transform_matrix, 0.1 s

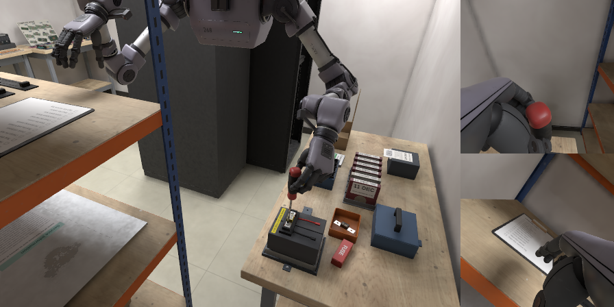R 536 -223 543, 26 -1 -97, 96 5 26, 96, tips 15 -12 123, 26 105 124, 5 106 125, -16 106 122, -40 102 103. L 489 393 275, 17 -44 -88, -93 -36 1, 25, tips 16 -27 124, 22 -67 125, 5 -66 125, -12 -43 56, -28 -41 51. Base. Camera 1144 476 755, -79 -33 -52, -39 92 0
right matrix: -0.049 0.965 0.258 0.536 0.998 0.055 -0.013 -0.223 -0.027 0.257 -0.966 0.543; gripper: 0.096; thumb: 0.015 -0.012 0.123; index: 0.026 0.105 0.124; middle: 0.005 0.106 0.125; ring: -0.016 0.106 0.122; little: -0.040 0.102 0.103
left matrix: 0.324 -0.931 0.168 0.489 -0.819 -0.365 -0.444 0.393 0.475 0.006 -0.880 0.275; gripper: 0.025; thumb: 0.016 -0.027 0.124; index: 0.022 -0.067 0.125; middle: 0.005 -0.066 0.125; ring: -0.012 -0.043 0.056; little: -0.028 -0.041 0.051
base: 0.000 0.000 0.000

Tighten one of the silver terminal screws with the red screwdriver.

right matrix: -0.049 0.965 0.257 0.536 0.998 0.055 -0.014 -0.224 -0.028 0.256 -0.966 0.543
left matrix: -0.040 -0.998 -0.039 0.488 -0.876 0.054 -0.480 0.394 0.482 0.015 -0.876 0.271; gripper: 0.010; thumb: 0.019 -0.063 0.109; index: 0.020 -0.048 0.118; middle: 0.005 -0.048 0.117
